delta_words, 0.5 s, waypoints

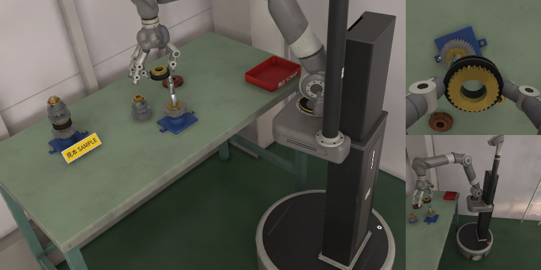R -252 832 1478, -1 100 0, -94 -1 -34, 63, tips 0 -45 175, 30 96 176, 0 42 178, -30 98 175. Base. Camera 1094, -7 61 79, 99 11 0

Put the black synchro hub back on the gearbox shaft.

R right 26 down 4 away 33 ccw 8 tipright 1 close 15t500535489i500499500m500447479r500497501 B500500500
